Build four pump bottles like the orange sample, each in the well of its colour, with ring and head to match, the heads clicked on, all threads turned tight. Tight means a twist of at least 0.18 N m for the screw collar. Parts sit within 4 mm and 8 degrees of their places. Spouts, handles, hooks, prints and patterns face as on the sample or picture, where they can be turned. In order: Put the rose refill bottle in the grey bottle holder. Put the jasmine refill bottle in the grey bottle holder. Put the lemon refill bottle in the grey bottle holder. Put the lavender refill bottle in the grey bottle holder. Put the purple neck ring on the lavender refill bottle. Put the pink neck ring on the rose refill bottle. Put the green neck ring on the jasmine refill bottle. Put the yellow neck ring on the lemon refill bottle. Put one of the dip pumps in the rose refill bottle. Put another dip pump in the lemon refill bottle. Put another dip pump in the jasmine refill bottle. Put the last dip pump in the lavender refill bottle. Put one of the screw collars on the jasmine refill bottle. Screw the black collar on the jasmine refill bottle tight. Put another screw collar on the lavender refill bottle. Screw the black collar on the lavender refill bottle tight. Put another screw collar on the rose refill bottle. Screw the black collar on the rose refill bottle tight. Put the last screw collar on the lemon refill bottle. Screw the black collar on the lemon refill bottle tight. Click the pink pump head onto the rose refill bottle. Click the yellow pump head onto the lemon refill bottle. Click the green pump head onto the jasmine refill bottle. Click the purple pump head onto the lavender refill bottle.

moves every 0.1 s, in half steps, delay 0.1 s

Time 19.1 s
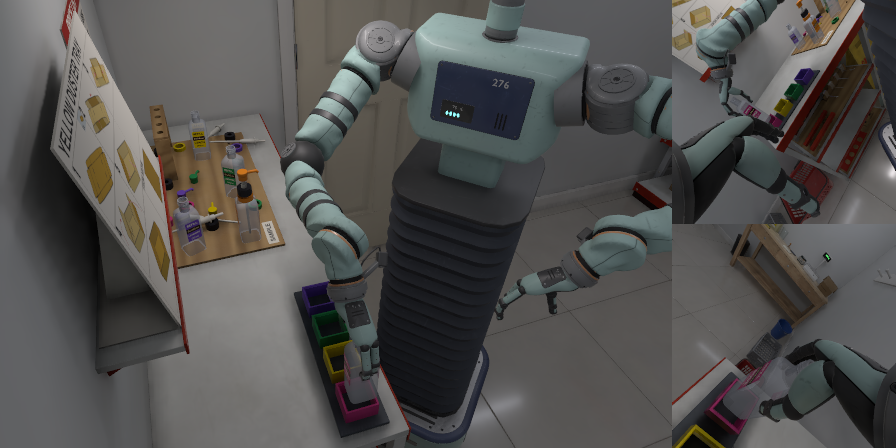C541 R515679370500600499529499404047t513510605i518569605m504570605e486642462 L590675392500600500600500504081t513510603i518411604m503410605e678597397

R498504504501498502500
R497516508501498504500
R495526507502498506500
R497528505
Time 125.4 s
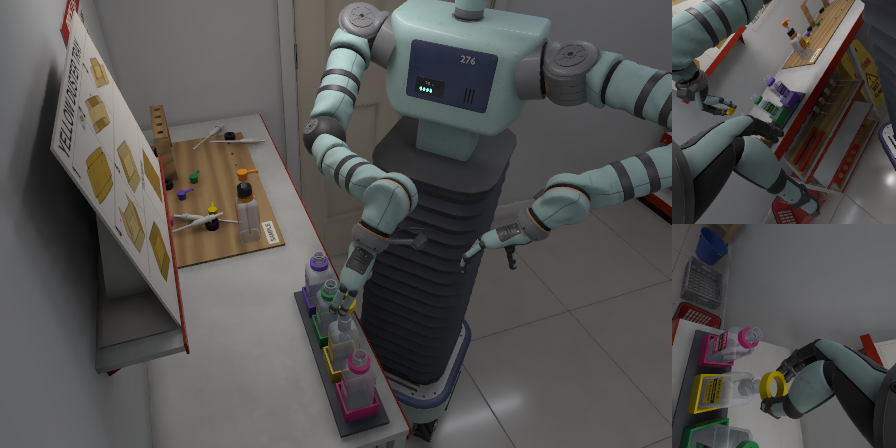C541 R508668391478597510454499411033t513513605i517559605m503558606e497635476 L580675420500600500600500503081t513510603i518411604m503410605e667597425

hold
R500496500
hold
Rt499508499
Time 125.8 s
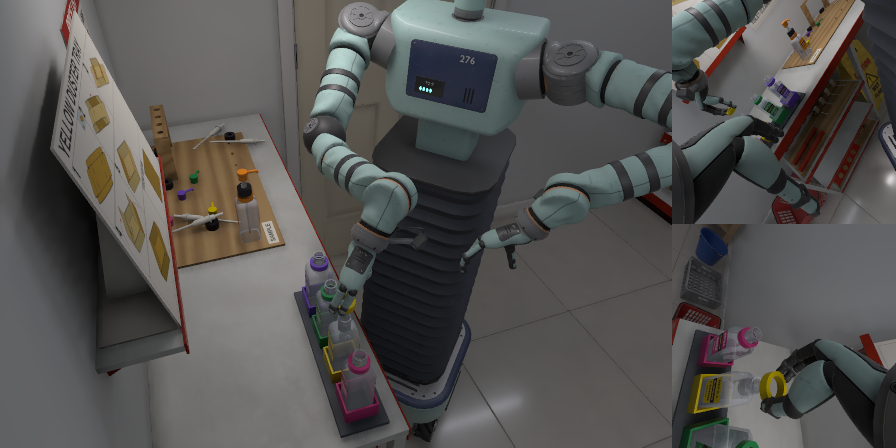C541 R508668391478597510454499411033t513513605i517559605m503558606e498635476 L580675420500600500600500503081t513510603i518411604m503410605e667597425

hold
hold
R500512500
R500528497
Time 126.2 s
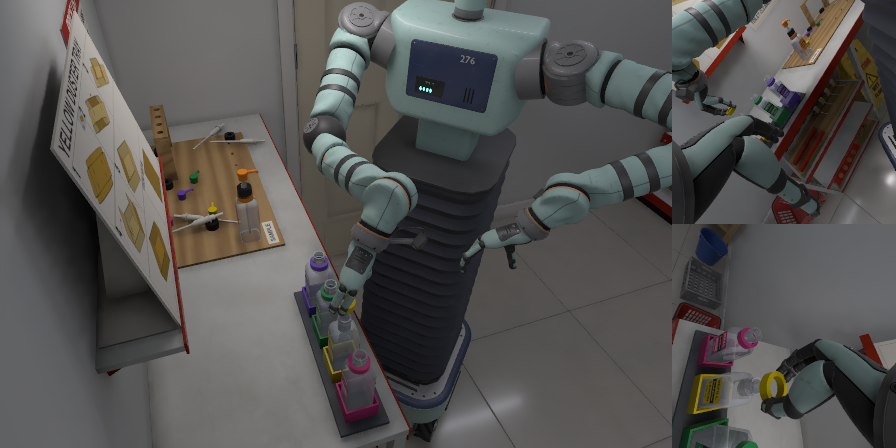C541 R508668391479597510454499411033t512513605i517559605m503558606e498635476 L580675421500600500600500503081t513510603i518411604m503410605e667597425

R500532497
R500534500
R497534503
R498530504
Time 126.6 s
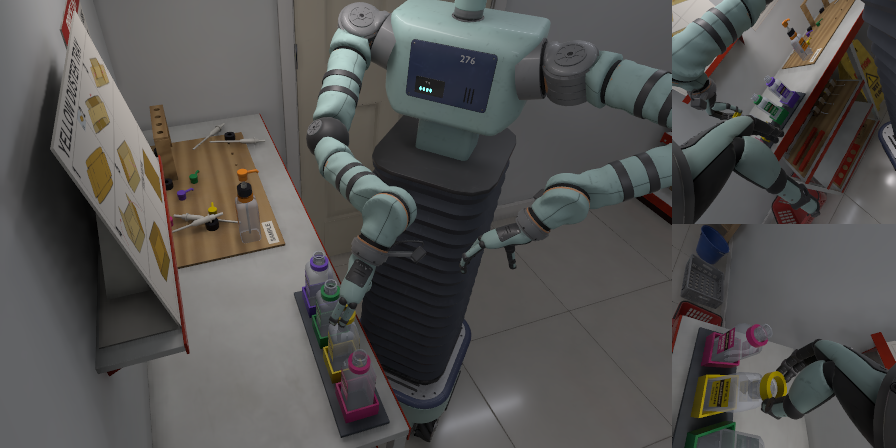C541 R508676390479597511454500411033t512513605i517559605m503558606e499636476 L580675420500600500600500503081t513510603i518411604m503410605e667597425

R500524506
R498518504
hold
R500500503
